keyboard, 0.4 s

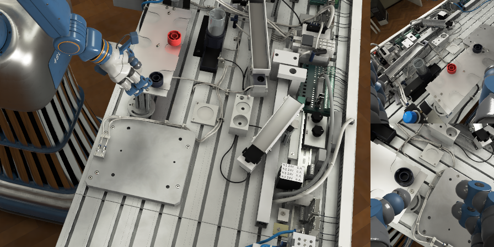R -86 996 769, 64 76 11, 26 -9 -96, 49, tips 0 -36 115, 15 35 117, -15 35 117. L -57 831 1134, 58 48 -66, -79 13 -60, 115, tips 0 72 116, 15 -71 117, -15 -71 117. Camera 1227, 3 85 53, 100 -3 0

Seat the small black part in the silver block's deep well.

R> d27 f34 w35 k1 e5 j5 z4
